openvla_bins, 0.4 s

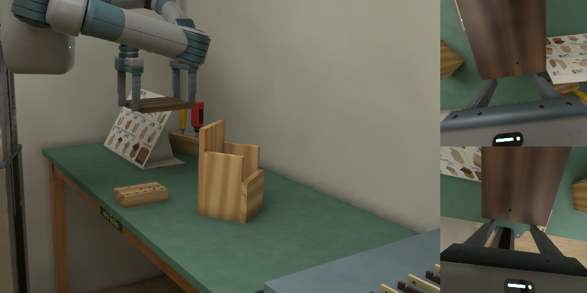R -316 -142 1813, -5 97 23, 58 22 -79, 96. L -133 -170 1939, -1 96 27, -58 -23 78, 95. Base. Camera 599, 3 -97 -25

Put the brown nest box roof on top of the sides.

162 113 88 128 116 125 192 156 110 96 129 114 125 189 128 128 128
